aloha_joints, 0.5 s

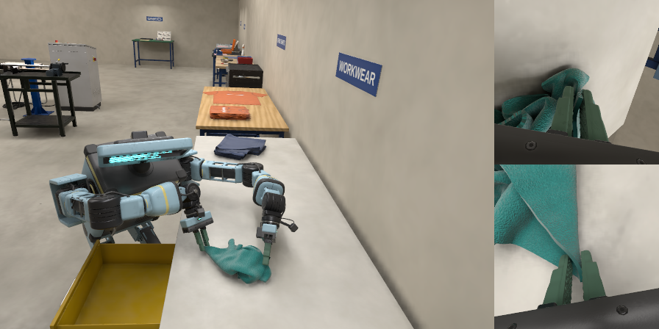R joints 146 3 -96 103 76 -86 100, 515 65 824, 50 0 -86, 0 -100 0, 13. L joints 135 35 -90 70 107 -56 69, 740 160 848, 41 -52 -75, 46 -59 67, 9. Torso joints 208. Base. Camera 1375 -561 1614, -67 64 -39, 67 74 5
[2.353, 0.618, -1.564, 1.228, 1.865, -0.970, 1.211, 0.09, 2.554, 0.056, -1.678, 1.790, 1.329, -1.504, 1.749, 0.12, 0.208, 0.000, 0.000, 0.000]

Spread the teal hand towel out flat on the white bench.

[2.355, 0.622, -1.562, 1.231, 1.865, -0.973, 1.211, 0.08, 2.551, 0.060, -1.677, 1.787, 1.322, -1.497, 1.748, 0.04, 0.208, 0.000, 0.000, 0.000]
